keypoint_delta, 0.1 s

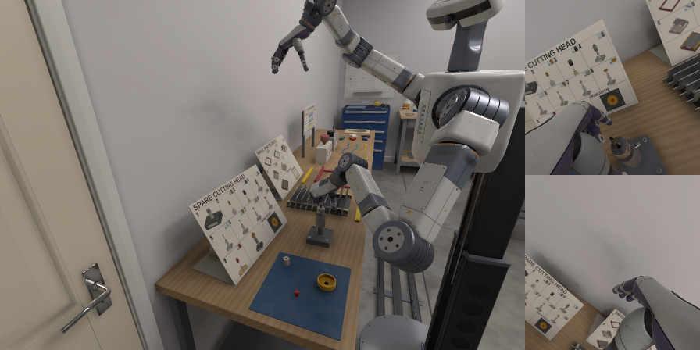R 100 -17 976, 0 100 0, -93 0 37, 96, tips 15 -12 123, 21 106 124, 4 106 125, -13 107 122, -28 104 102. L 199 477 854, 7 98 17, 95 -1 -33, 57, tips 15 3 125, 15 -94 127, 7 -44 75, -10 -40 66, -21 -39 60. Camera 630, -2 37 93, 100 5 0

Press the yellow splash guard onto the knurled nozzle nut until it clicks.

R502499500499501500499501500 L497483479493500494511500501t500496500i500504498m500500500r500500500l500500500
